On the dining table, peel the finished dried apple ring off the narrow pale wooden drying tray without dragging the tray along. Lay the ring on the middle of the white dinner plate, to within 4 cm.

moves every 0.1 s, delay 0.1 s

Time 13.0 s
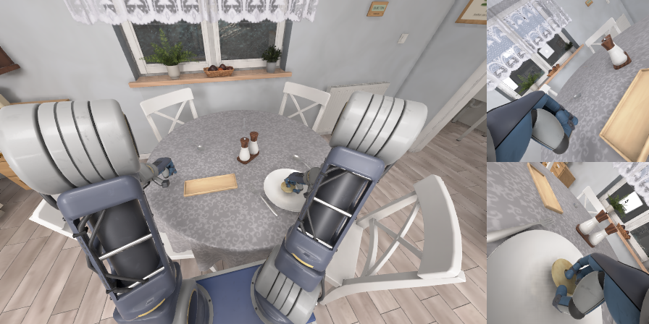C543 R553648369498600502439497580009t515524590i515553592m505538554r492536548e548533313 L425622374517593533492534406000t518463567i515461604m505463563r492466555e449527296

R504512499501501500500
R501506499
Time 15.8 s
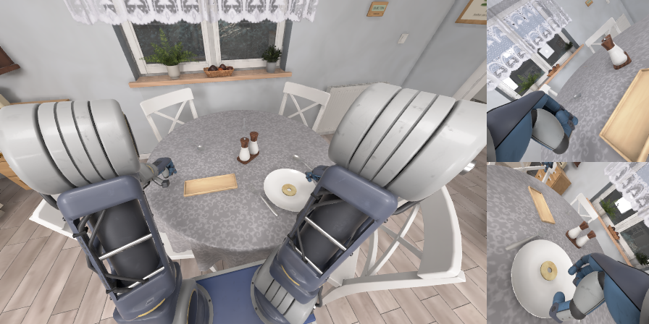C543 R565620352498600503441496580024t513514591i513564592m505537562r492533555e537523291 L425622374517593533492534406000t518463567i515461604m505463563r492466555e449527296

hold
hold
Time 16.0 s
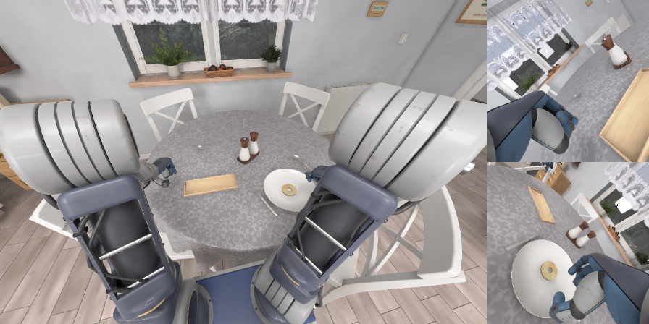C543 R565620352498600503441496580024t513514591i513564592m505537562r492533555e537523291 L425622374517593533492534406000t518463567i515461604m505463563r492466555e449527296

hold
hold
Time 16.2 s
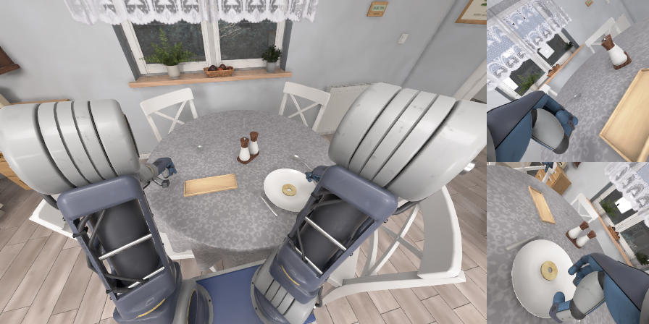C543 R565621352498600503441496580024t513514591i513564592m505537562r492533555e537523291 L425622374517593533492534406000t518463567i515461604m505463563r492466555e449527296

hold
hold
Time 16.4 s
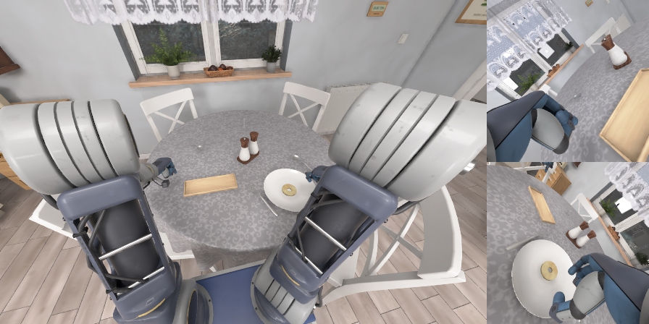C543 R565621352498600503441496580024t513514591i513564592m505537562r492533555e537523291 L425622374517593533492534406000t518463567i515461604m505463563r492466555e449527296

done
